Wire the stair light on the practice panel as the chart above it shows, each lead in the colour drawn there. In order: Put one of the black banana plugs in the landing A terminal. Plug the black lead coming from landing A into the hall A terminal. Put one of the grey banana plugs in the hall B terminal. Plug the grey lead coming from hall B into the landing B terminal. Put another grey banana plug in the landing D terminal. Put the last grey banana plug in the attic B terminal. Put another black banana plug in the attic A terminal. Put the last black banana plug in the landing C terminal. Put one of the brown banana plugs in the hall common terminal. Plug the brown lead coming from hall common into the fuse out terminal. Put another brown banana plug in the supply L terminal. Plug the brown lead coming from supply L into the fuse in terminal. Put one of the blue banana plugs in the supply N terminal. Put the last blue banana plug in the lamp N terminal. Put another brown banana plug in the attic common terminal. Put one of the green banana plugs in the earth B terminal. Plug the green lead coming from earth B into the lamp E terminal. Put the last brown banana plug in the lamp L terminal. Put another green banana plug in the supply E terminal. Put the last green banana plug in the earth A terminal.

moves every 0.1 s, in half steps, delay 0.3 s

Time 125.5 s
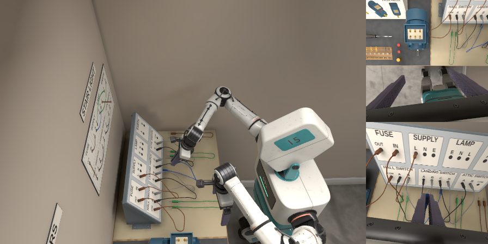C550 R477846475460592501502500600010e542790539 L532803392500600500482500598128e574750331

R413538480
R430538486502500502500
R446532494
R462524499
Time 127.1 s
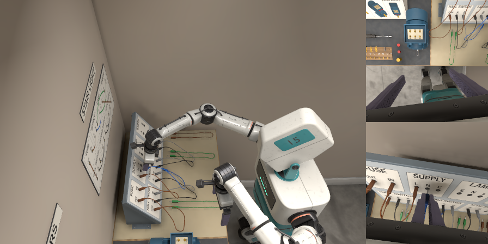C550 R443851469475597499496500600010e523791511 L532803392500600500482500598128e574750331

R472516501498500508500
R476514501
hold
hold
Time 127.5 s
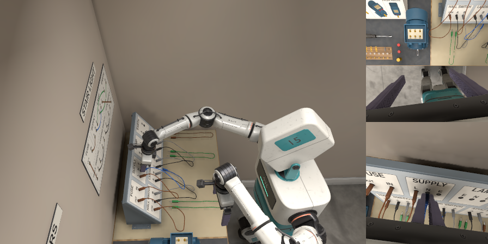C550 R440853469475597498496501600010e522793507 L533802392500600500482500598128e574750331

hold
R492504502500500502500
R500500502500500500500
R502498502500500500500
R502498502500500500514
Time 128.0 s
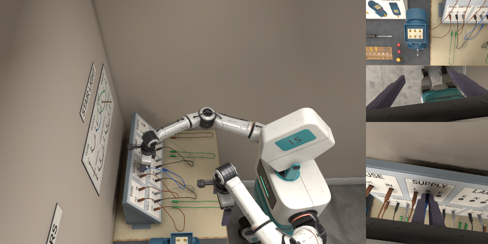C550 R439854469475597498496501600010e521793506 L533802392500600500482500598128e574750331

hold
hold
hold
R502496500
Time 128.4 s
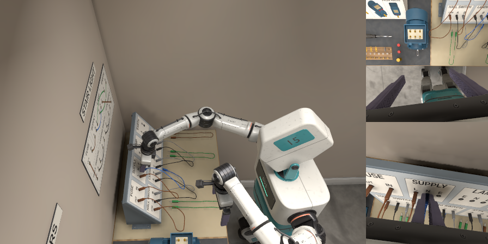C550 R439854469475597498496501600010e522793507 L532803392500600500482500598128e574750331

R510486500
R522472501e509476518
R542456507
R564448512500500500476
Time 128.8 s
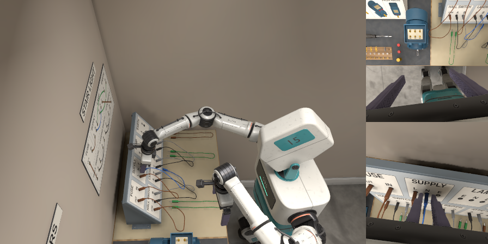C550 R440853469475597498496501600024e522793507 L532802392500600500482500598128e574750331

R585460526500506500500
R599480537502516502500
R605498545502530504500
R607510547502542508500e556502574
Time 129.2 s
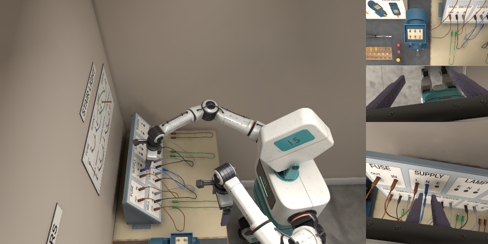C550 R448845471474597499496500600024e526788516 L532803392500600500482500598128e574750331

R607518545502550510500e554502563
R605526543504550510500e545506549
R595544539506544514500
R581566534509536520500
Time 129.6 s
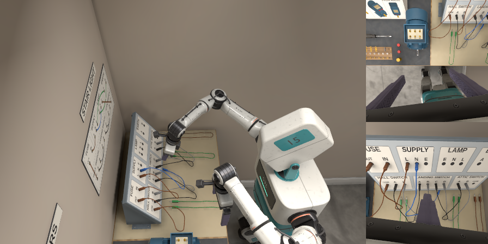C550 R471843480470595506517499599000e538787534 L532802392500600500482500598128e574750331

R557588520513522522500
R530600507515510524500
R496598500515504526500
R468590499515500526500e455534461
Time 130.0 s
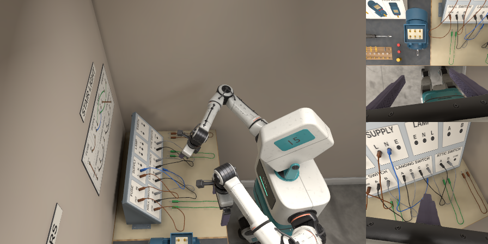C550 R491852488462590521548500588000e547791543 L532803392500600500482500598128e574750331

R444582502513500522500e455532455
R428578508511500518500e465536463 Le500500500
R431576520e483536478
R443570526502498504521e494528492
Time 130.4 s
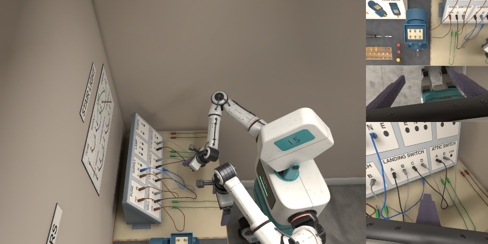C550 R492874489447578532552500585000e540799538 L532802392500600500482500598128e574750331

R461552523e498520496
R474532515e500510500
R486514506
hold
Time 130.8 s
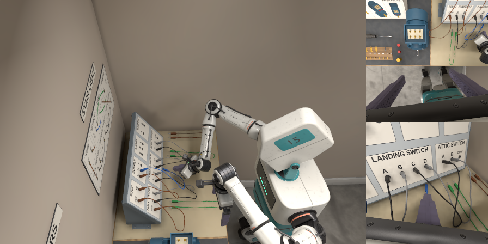C550 R478890493441572537552500585000e534806532 L532803392500600500482500598128e574749331

hold
hold
hold
hold
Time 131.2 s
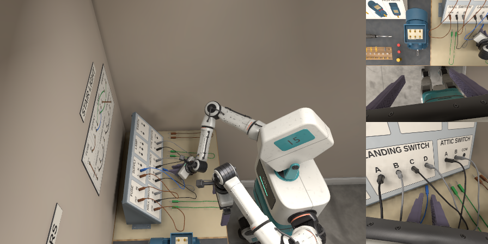C550 R475895494440572536552500586021e534808532 L532803392500600500482500598128e574750331

R488508506
R476518515
R469530519500498500500
R465534521
R471532519
R480526513
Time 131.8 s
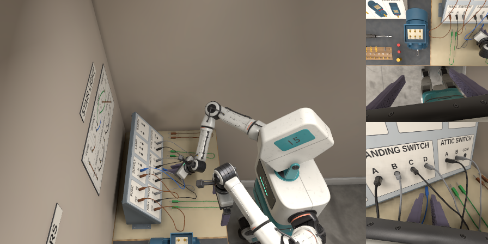C550 R471898497440572536551500586021e534810532 L532803392500600500482500598128e574750331

R490514504
hold
R500500500
R500500500500500500479
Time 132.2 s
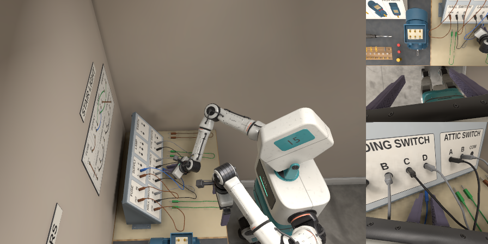C550 R466904500440572536551500586021e534812531 L532803392500600500482500598128e574750331

hold
hold
hold
hold
hold
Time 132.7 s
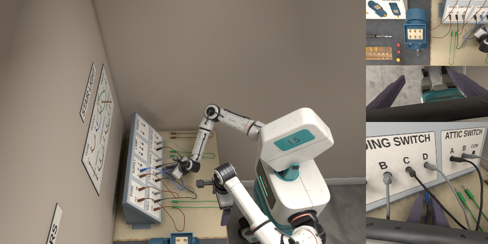C550 R465904500440572536551500586021e533812530 L532803392500600500482500598128e574750331

hold
hold
R514494498
R532484495e506490510
R550468489e510484516
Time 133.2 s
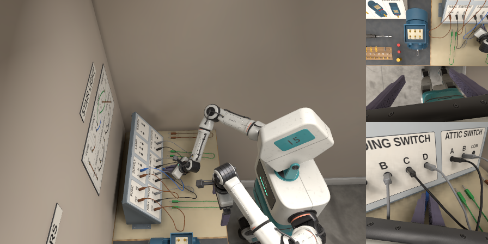C550 R465904500440572536551500586010e533812530 L532803392500600500482500598128e574750331

R566454482500500500500e515482520
R569438472e510478514
R569426468e506474510
R573424474498502494500e513472518
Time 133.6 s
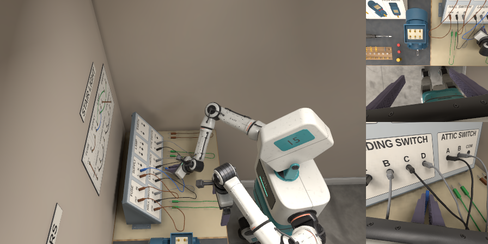C550 R472900498440572535551500586010e535810533 L532803392500600500482500598128e574750331

R578424484496502488500e525468527 Le500500500
R576422494492500484500e537462535
R568418502489500482500
R544408505489502478500
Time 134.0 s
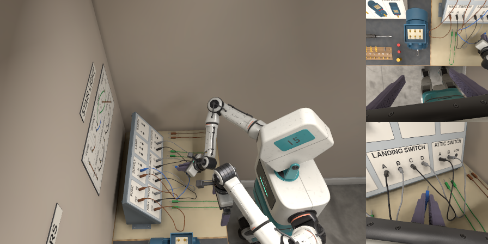C550 R490883492441574534551500586010e540803538 L532803392500600500482500598128e574750331

R516402504487500474500
R488400502487496472500
R466404507487490474500
R440420514489478478500
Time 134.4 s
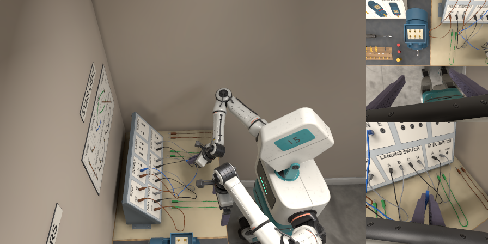C550 R501867492451582529551500586010e548797545 L532803392500600500482500598128e574749331

R421440520491466482500
R407460525496458486500e490486490
R399474527498454490500e480486483
R397484529498454492500e469488475
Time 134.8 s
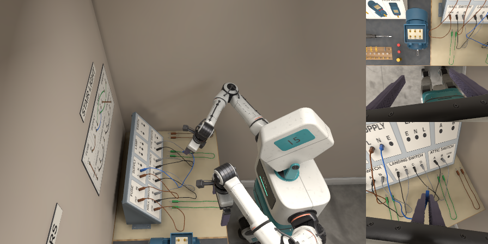C550 R492845494467593515539499592010e553791548 L532803392500600500482500598128e574749331

R397496529500460494500
R399514525500472496500
R402532519502484498500
R418540512502492502500
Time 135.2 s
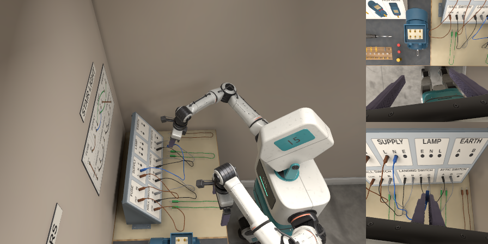C550 R471839500474596501507501600010e546788542 L532802392500600500482500598128e574749331

R436538508
R454530505
R468522501
R482512499
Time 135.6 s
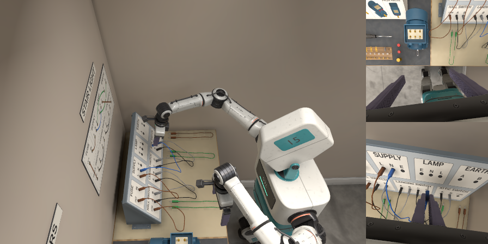C550 R453844504476597498496501600010e538790534 L532803392500600500482500598128e574749331

hold
hold
hold
hold
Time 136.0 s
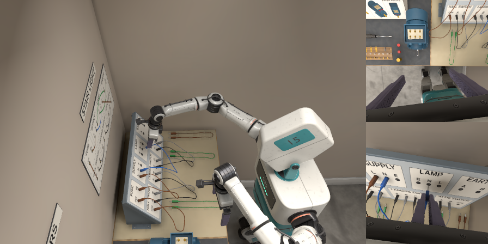C550 R446849504475597499496500600010e533792529 L532803392500600500482500598128e574749331

hold
R498502502500502498500
R494504502
R488508500
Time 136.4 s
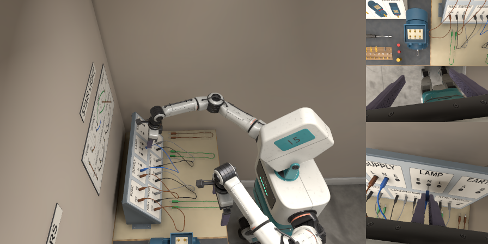C550 R445849504475597499496500600010e533792530 L532803392500600500482500598128e574749331

R484510498502500500500
R480512499
R478512499
R476516499500500504500
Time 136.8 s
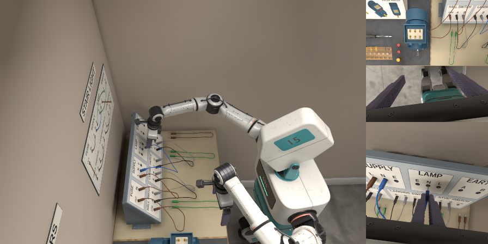C550 R444850504475597499497500600010e532792528 L532803392500600500482500598128e574749331

R476516501500500508500
R478516501
hold
hold
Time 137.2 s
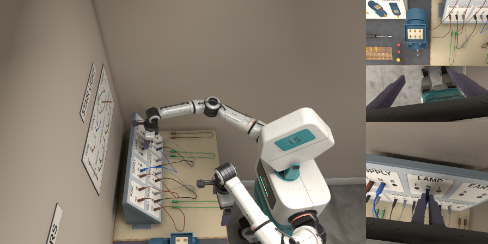C550 R441852504476597500497500600010e529793524 L533802392500600500482500598128e574749331

hold
R492506500500500502500e502494502
R500500500500500500500
R502498500
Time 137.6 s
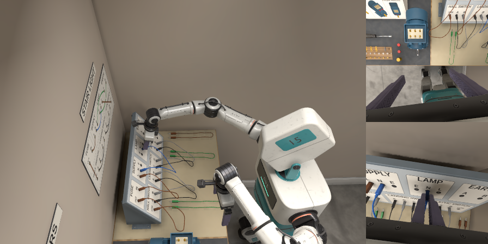C550 R440852504475597500497499600010e529793523 L533802392500600500482500598128e574749331

R502498500500500500514
hold
hold
hold
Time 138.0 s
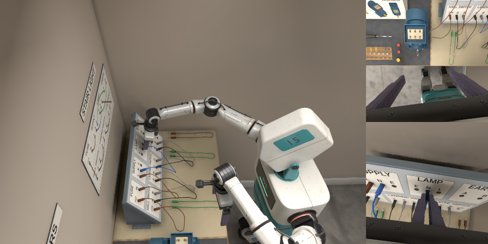C550 R440852504475597500497499600010e529792524 L532803392500600500481500598128e574750331

hold
R500500500
R500500500
R508490500
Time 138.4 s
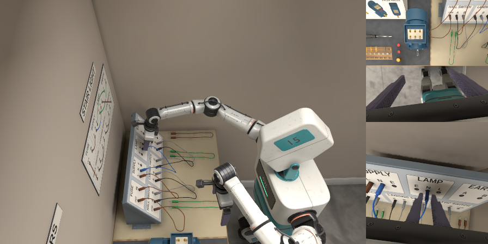C550 R440852504475597500497499600024e529792524 L532802392500600500482500598128e574750331

R520474501
R534460507
R548454515498500500505
R567466530498506500500
R579482544500512502500e568500574
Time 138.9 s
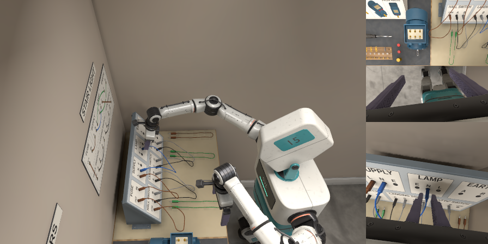C550 R443848504475597500497499600024e533790528 L532803392500600500482500598128e574750331

R585502544500526506500e578510576
R585518542500538510500e578520568
R575536550502538514500
R562550560504530516500
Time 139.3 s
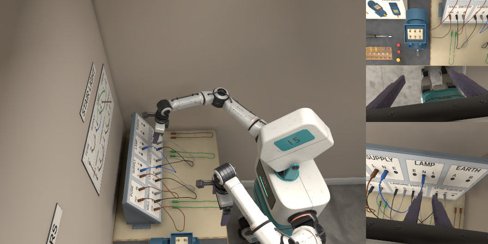C550 R459842512473596501504500600029e547790543 L532802392500600500482500598128e574750331

R542562571504518516500
R524566577504508516500
R516570580504502516500
R512570580504500516500
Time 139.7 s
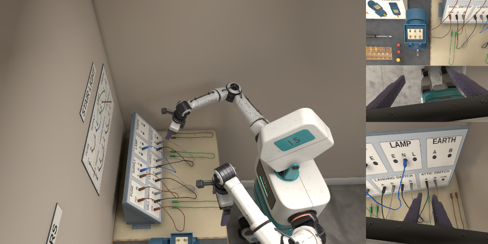C550 R473849521464593511527499596029e560796553 L532803392500600500482500598128e574750331

R510568580504498516500
R510570578506498516500
R506574574506500516500
R502578566504500516500
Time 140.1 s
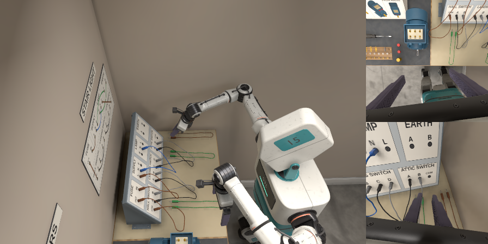C550 R477864539453587515531500595029e577804560 L532803392500600500482500598128e574750331

R493578552504502514500
R489572534502504510500
R489554518502502506500
R492534508502502504500
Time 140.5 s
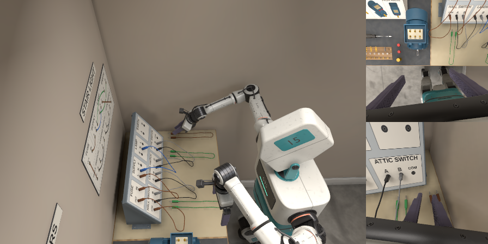C550 R478881555443580518530500596029e587807561 L532803392500600500482500598128e574750331

R496516502
hold
hold
R496512500
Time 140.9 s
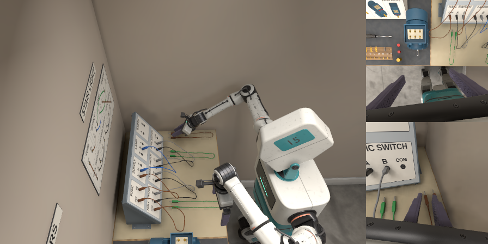C550 R476893560439577520531500595029e582806561 L532803392500600500482500598128e574750331

R492524502500498500500
R490536504
R490540504
R492536502
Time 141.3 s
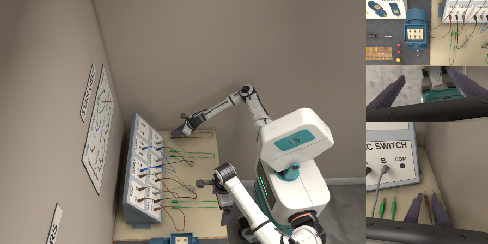C550 R476894560439577521532500595029e581806560 L532802392500600500482500598128e574750331

R494530500
R498516500
hold
hold
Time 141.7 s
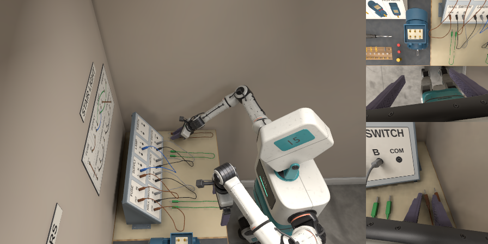C550 R474902561439577520531500595029e575807559 L532803392500600500482500598128e574750331

R500500500500500500471
hold
hold
hold
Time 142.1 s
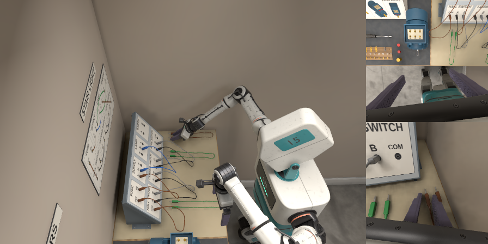C550 R473905561439577520531500595029e573807559 L532803392500600500482500598128e574750331

hold
hold
hold
hold
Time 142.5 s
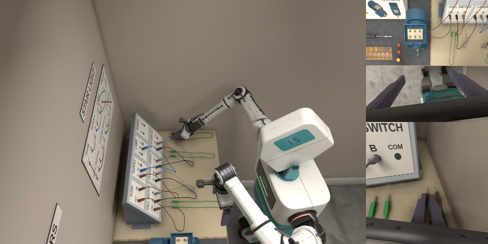C550 R473905561439577520531500595010e573807559 L532803392500600500482500598128e574750331

R502484500
R504466498500498498500
R500446492498494492500
R494436484497490482500
R485438470495482470500
R479444461495474462500
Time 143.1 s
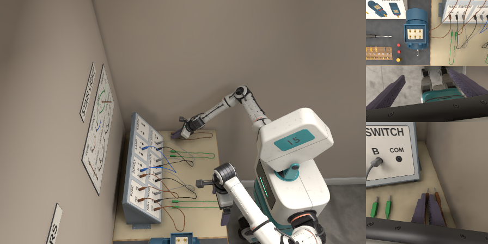C550 R474900561440577519530499595010e577806560 L532803392500600500482500598128e574750331

R473444455495470458500
R471446455495472456500
R465460461495476462500
R461478471495482472500
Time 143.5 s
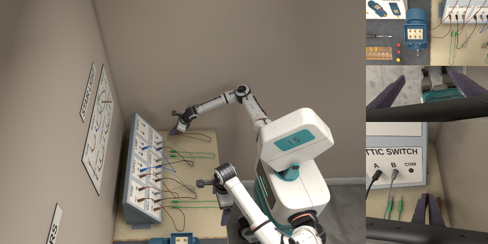C550 R471888555454588510518498598010e573805558 L532803392500600500482500598128e574750331

R462498483498488484500
R470508493500494492500
R482508501
hold
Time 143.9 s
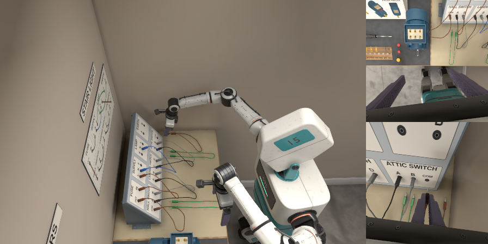C550 R463879547479598500499500600010e552801548 L532803392500600500482500598128e574750331

R500500502
hold
hold
hold
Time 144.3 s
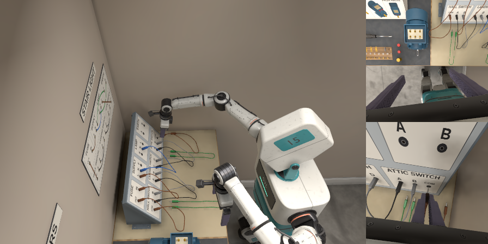C550 R459880546483599499496500600010e545802543 L532803392500600500482500598128e574750331

R496502502
R492506502
R486510500
R482510499
R480512499
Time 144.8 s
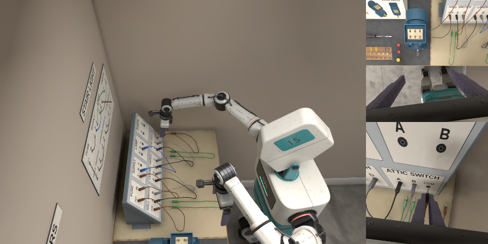C550 R459880546483599499496500600010e545802543 L532803392500600500482500598128e574750331

R478512499
R476514499500500504500
R474516499500500508500
R478514501
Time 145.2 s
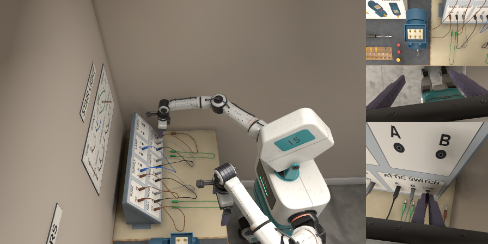C550 R455882546483599499496500600010e541804539 L532802392500600500482500598128e574750331

hold
hold
R492506500500498504500
R500500500500498500500
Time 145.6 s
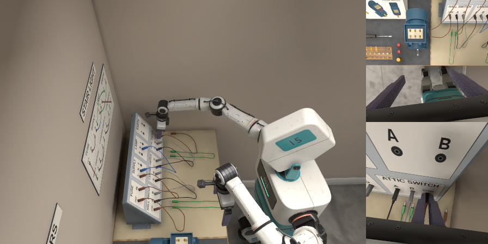C550 R454883546483598499496501600010e538805537 L533802392500600500482500598128e574750331

R502498500
R500498500500500500514
hold
hold
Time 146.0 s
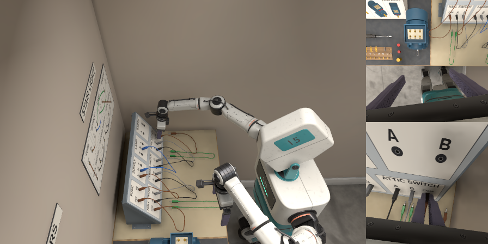C550 R454883546483599499496500600010e539805537 L532803392500600500481500598128e574750331

hold
R502498500
R510488500e510486512 Le500500498
R520474501e527480523
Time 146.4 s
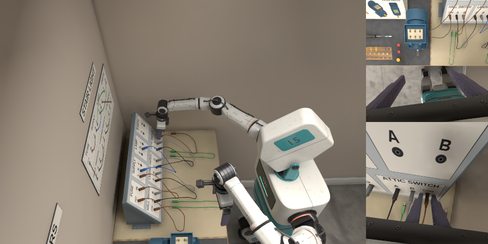C550 R454883546483599499496500600024e539805537 L532802392500600500482500598128e574750331

R534460499500502504500e547476543
R550454495500504508476
R562466490502508516500
R566482484503510522500
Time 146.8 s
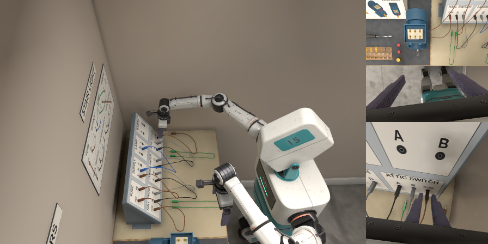C550 R457879546482598499496500600024e541802540 L532803392500600500482500598128e574750331

R567488478501510526500
R575488474501512530500
R581490472503514532500
R581502472503516534500
